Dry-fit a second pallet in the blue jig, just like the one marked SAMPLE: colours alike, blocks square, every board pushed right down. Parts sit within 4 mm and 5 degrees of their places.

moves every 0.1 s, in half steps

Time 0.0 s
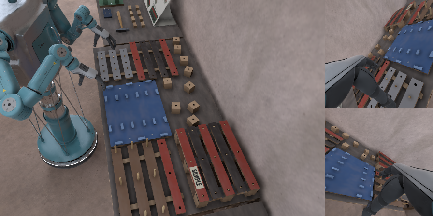C551 R430732467500600500599500487096t515488623i521606624m504606625e367712414 L427755570500600500401500513096t515512623i521394624m504394625e366762602

hold
hold
R501504499501498501500
R505510493504498502500e492512500
R508516491507496502500e486522502
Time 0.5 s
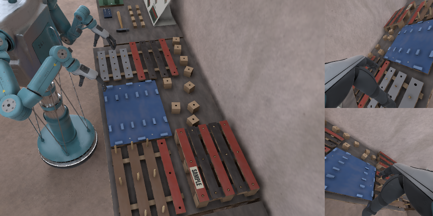C551 R431733466499600502599501488096t515488623i521606624m504606625e367713414 L427756570500600500401500513096t515512623i521394624m504394625e366762602

R511520485507494502500e480530502
R511526477507494502500e474534501
R512534468510494502500e467538500
R512540460510496502500e459540499
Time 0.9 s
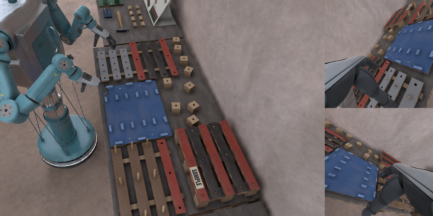C551 R433740461497600508600503493096t515488623i521606624m504606625e361720414 L427756570500600500401500513096t515512623i521394624m504394625e366762602

R510546448508496500500e452542500
R505552437507498499500e445542501
R500558425506500498500e439540501
R492560413e435534502
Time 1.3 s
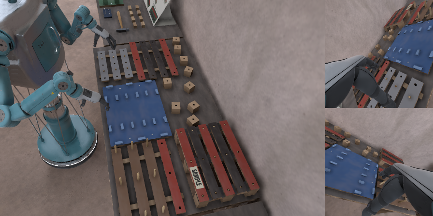C551 R434751447498599514600503494096t515488623i521606624m504606625e350728414 L427756570500600500401500513096t515512623i521394624m504394625e366762602

R484562404500502497500e432528502
R476560401495504497500e432522502
R469558399492506497500e435516502
R463554402490506498500e438510502
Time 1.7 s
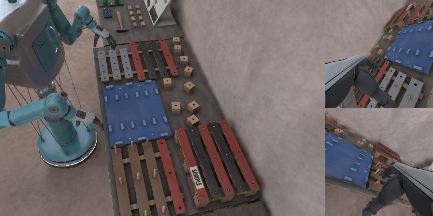C551 R429762429500599511600501491096t515488623i521606624m504606625e336733415 L427755570500600500401500513096t515512623i521394624m504394625e366762602

R459548406489506499500e443506502
R458540414487504501500e450502501
R460532425489504502500e459500502
R467524441490504501500
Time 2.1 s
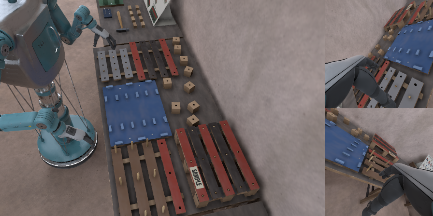C551 R419771409500600503599500488096t515488623i521606624m504606625e325734415 L427755570500600500401500513096t515512623i521394624m504394625e366762602

R476516457493504501500
R486508475496502501500
R495502491
hold
hold
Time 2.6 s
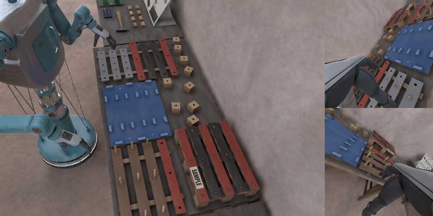C551 R417773404500600500599500487096t515488623i521606624m504606625e322733415 L427756570500600500401500513096t515512623i521394624m504394625e366762602

L511500522e511494533
L524500548e514490555
L539500577e509488559
L548500593
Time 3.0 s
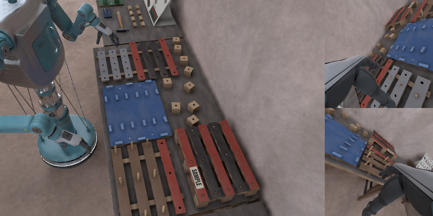C551 R417773404500600500599500487096t515488623i521606624m504606625e322733415 L432756579500600500401500513096t515512623i521394624m504394625e368760611

L551500602
L550500598
L541498579
L528498555
